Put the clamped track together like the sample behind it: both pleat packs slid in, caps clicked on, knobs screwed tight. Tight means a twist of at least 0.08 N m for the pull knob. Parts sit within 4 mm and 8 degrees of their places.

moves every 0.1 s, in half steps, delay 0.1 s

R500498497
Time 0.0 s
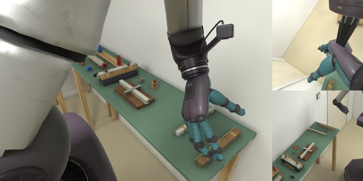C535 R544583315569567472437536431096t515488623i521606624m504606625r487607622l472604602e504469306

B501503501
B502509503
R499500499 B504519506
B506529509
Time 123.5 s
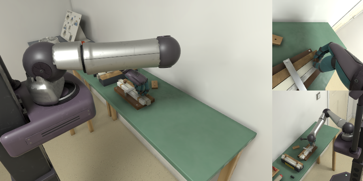C535 R500641441504600498580496440009t516536625i524560625m506560625r490543556l478542550e518565385

R503500500497646500500
R503500500497646500500t499516494i498492497m500492496
R503498500500646500500
R504500499500646500500
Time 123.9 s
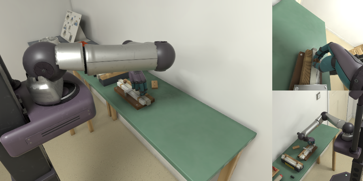C535 R500641441501600495512495401009t516536624i524560625m507560625r490543556l478542550e516571389

R503500497500644500500e509420489
R504498496500644500500
R504498496500646500500
R503498494500648500500
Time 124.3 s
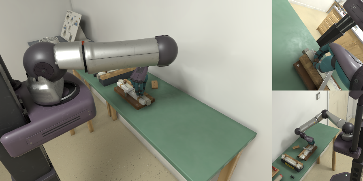C535 R501641441498600496438495422009t515535624i523559625m507560624r490543556l478542550e518563384

R503498494501648501500
R502498493501646501500
R500498494501646501500
R500498494501622501500
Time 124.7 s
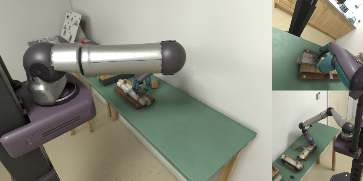C535 R501641441495600499401495491009t514536624i523559625m507561625r490543556l478542550e520563365

R499498496501580501500t503516495i499493498
hold
hold
hold
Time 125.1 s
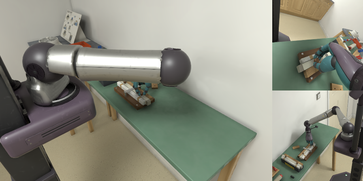C535 R501641440494600501403494525009t514536624i524559625m507561625r490543556l478542550e519563354

hold
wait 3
R497498500499500496500t503511497i498494498m499492497
R494498500499498493500t501504499i499498499m500497499
R494496500499484493500t500499500i500501500m500501500
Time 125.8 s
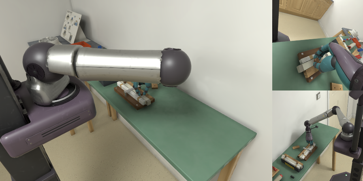C535 R501641440496600501403496525010t514535625i524559625m507561625r490543556l478542550e519562354

R493496501500464492500t500497500i500503500m501504500
R494496500500430494500t500496500i500505500m500506500e505440592
R496498501502396496500t500493499i500507500m500507500r500498504l501499503
R499498501500374497500t500493499i500504500m499502500l500499503
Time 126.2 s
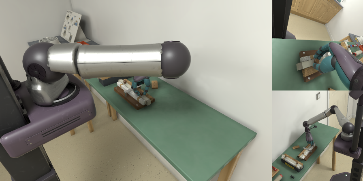C535 R500641440500600500400500494021t514530625i524565625m507567625r490543556l478541551e520556365

R499498501500362500500t501496499r500498507l501498506
R499498499497358500500t501499500r500499504l500499503
R499498499497358500500r500500504l501498503
R499498499497358500500r500500502l501499503
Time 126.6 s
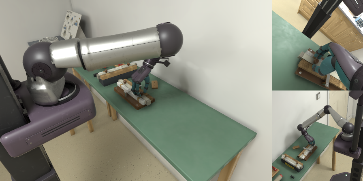C535 R500641441500600501432500427025t515526624i524566625m506567625r490541563l478539556e518553383

R499498499499358499500r500500502e480476569
R499498499499356499500r500500502
R499498499499356499500l500500501
R499498499499356499500r500499501
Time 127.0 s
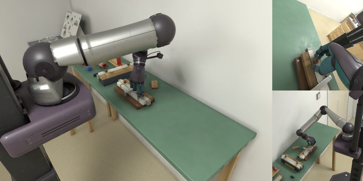C535 R500641441500600500503500400025t515526624i524566625m506567625r490541565l479539559e514548393

R499498499499358499500e487454512
R499498499500358500500
R499498499500358500500
R497498497500358500500e497442462
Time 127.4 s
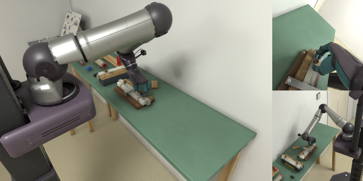C535 R501641441500600500573500432025t515526624i524566625m506567625r490540566l479538559e513540394

R497498497499356499500
R497498497499358499500e500442431
R497498497500358500500
R497498497500358500500
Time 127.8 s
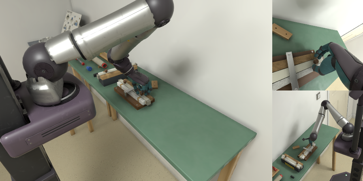C535 R501641441500600499600500504025t515526624i524566625m506567625r490540566l479538559e512531385

R496496496503358500500e491444389
R496496496503356500500
R496498496501356501500e484456394
R497498494500356500500
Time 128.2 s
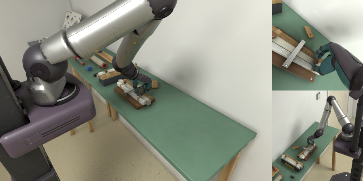C535 R500641441500600500568500573025t515526624i524566625m506567625r490540566l479538559e510522369

R499500493500358500500
R500498494501358501500
R502498493501358501500
R502498493501358501500
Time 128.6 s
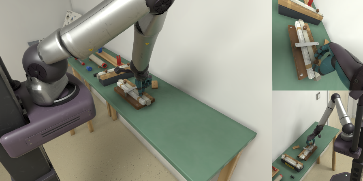C535 R500641441501600500496500600025t515526624i524566625m506567625r490540566l479538559e509519361

R503500492501358501500e521538516
R503500494499358501500e525546543
R503498497499358501500
R503498500499358501500
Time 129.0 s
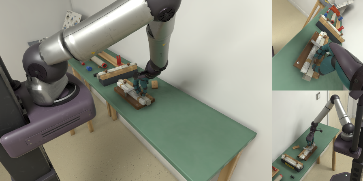C535 R500641441501600501426500567025t515526624i524566625m506567625r490540566l479538559e512525365

R503498500499358501500
R503498500499358501500
R501498501499366501500
R501498501499402501500
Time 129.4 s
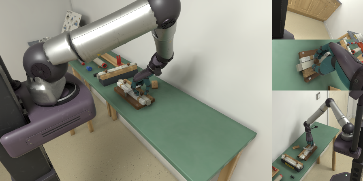C535 R500641440500600501400500496025t515526624i524566625m506567625r490540566l479538559e514532379

hold
hold
hold
hold
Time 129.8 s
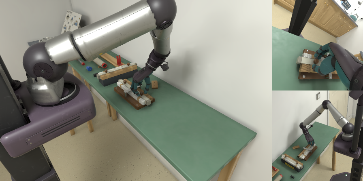C535 R500641440500600500404500472025t515526624i524566625m506567625r490540566l479538559e513534385

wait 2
Rt500504500i500497500m500496500
R499498499
Ri500496500m500496500
Rt500503500i500496500m500496500
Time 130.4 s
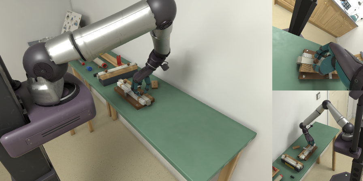C535 R500641441500600500404500472019t515530624i524564625m506564625r490540566l479538559e513534385

Rt500503500i500496500m500496500
Rt500503500i500496500m500496500
Rt500499500i500496500m500496500
Ri500496500m500501500
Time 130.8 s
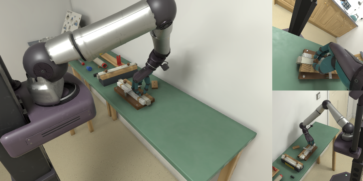C535 R500641441500600500404500472013t515531624i524559625m506559625r490540566l479538559e513534385

Rt500504499i499499499m500499499
Rt501511497i499497498m500496498r500501498l500501498
R499500499500506500500t501513497i499496498m500494498r500500497l501500497
R499498499500544500500t501511497i499495498r500500497l501501497
R497498497500588500500r500500497l501501497
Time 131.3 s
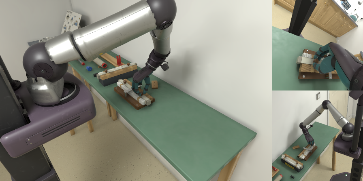C535 R500641441500600500403500474011t515533624i524558625m506559625r490540564l479539557e513534384

R497498497500622500500r500500497
R499498499500638500500t501511497r500500497l500500498
R499498499500644500500t501513496i499495498m499494497r500500497l500500498
R499498499501646501500t501515495i499494498m499493497l500500498
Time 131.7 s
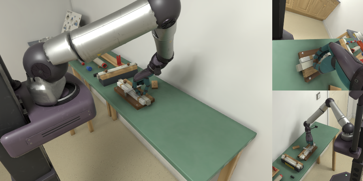C535 R500641441500600500407500536010t515533624i524558624m506559625r490540560l479540554e513528369

R499498499501646501500t501516495i499493498r500501497l500501498
R499498499501646501500
R499498499500646500500l500501499
R499498499501646499500i499494498r499501499l500501499
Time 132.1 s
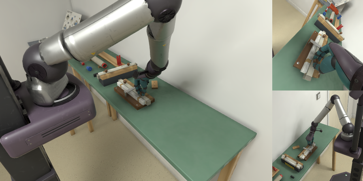C535 R500641441499600500461500592010t515533624i524557625m506558625r490541557l479541552e510521360

R499498499501646499500e494488514
R499498499500646497500
R500498497499646499500i498496498r500502499e514524558
R500498497499644499500
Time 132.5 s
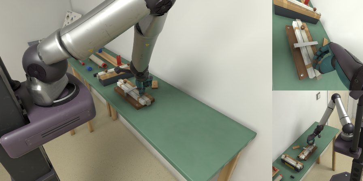C535 R500641441499600501540500592010t514532624i524557624m506558625r490542556l478542551e509520364

R500498497499644499500
R500498497497644497500e515554611
R499498496497646497500
R497498497496646498500
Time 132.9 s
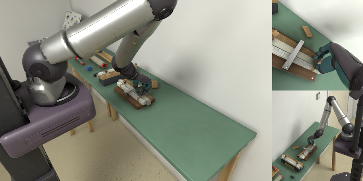C535 R500641441499600501594500535010t514532624i523558624m506558625r490543556l478542551e512528379

R497498497497646500500e504566591
R497498497497646500500
R497500497497646500500
R497498497497646500500e506566538
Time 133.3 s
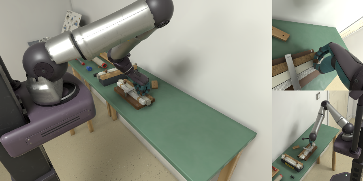C535 R500641441500600501590501457010t514532624i523558624m506558625r490543556l478542551e512537392

R497498497497646500500
R497498497499646501500
R499500499500646500500
R499500499500646500500e516552476
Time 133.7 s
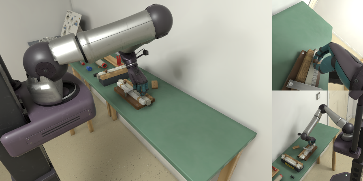C535 R500641441500600500532500405010t515532624i523558624m506558625r490543556l478542551e514546394

R499500499500646500500
R499498499501646501500
R499498499501646501500
R499500499501646501500
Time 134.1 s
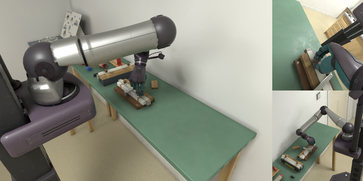C535 R500641441501600500455500411010t514532624i523558624m506558625r490543556l478542551e517552386

R499500499501648501500
R499500499501648501500e512512380
R499498499501648501500t503517494i500496499
R500498500501640501500
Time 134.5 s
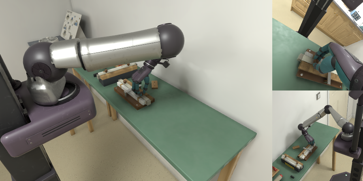C535 R500641440501600499404500471010t513532624i523557624m506558625r490543556l478542551e519554370

R500498500501602501500
R500498500503560500500
hold
hold
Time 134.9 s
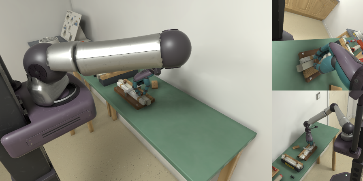C535 R500641440500600499403500523009t513533624i524557625m506559625r490543556l478542551e519553358

Rt505516495m500492496
hold
Rt502508498i499498499m500496498
Rt499500500i500499500m500500501
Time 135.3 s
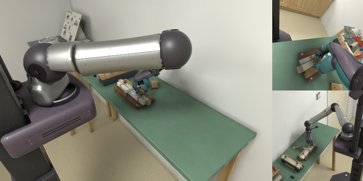C535 R500641440500600500403500526010t514533624i524558625m506558625r490543556l478542551e519553358

Rt499498500i500502500m500502500
Rt500496500i500504500m500504500
R500500500t501495499i500507500m500507499r500499502l500499501
Rt502496500i500507501m500507500r500496504l501497503
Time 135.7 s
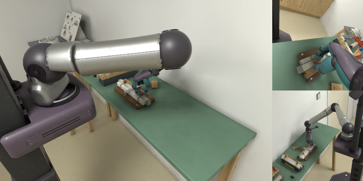C535 R500641440500600500403500526018t513529624i524562625m506563625r490543556l478541551e519553357

Rt502498500m500504500r500499505l501498505
Rr500499503
R500500500500492500500m501500500r500501504l500500502
R500500500500476500500r500501503l500500502
